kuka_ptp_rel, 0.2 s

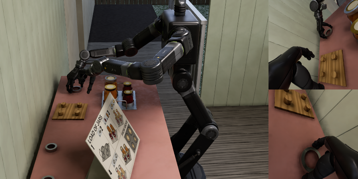R joints 47 12 -28 46 53 -59 -45, 616 -145 16, 0 0 -100, 67 74 0, 88, tips 15 -5 125, 24 99 126, 6 98 126, -10 41 66, -22 39 60. L joints 74 59 -85 102 83 -33 -26, 524 198 194, 34 -2 -94, -43 88 -17, 82, tips 15 2 124, 23 -95 125, 6 -96 125, -10 -40 66, -21 -39 60. Torso joints 392. Base. Camera 354 1930 1026, -5 -90 -44, -100 5 1

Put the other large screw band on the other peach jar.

R: GRIP(81.3)
R: SET_thumb({thumb_x 0.1, thumb_y 6.2, thumb_z 0.1})
R: SET_index({index_x -0.1, index_y -3.8, index_z 0.2})
R: SET_middle({middle_x 0.0, middle_y -6.6, middle_z 0.1})
L: GRIP(90.3)
L: SET_thumb({thumb_x -0.1, thumb_y 5.9, thumb_z 0.0})
L: SET_index({index_x 0.1, index_y -5.1, index_z 0.0})
L: SET_middle({middle_x 0.0, middle_y -5.9, middle_z 0.0})
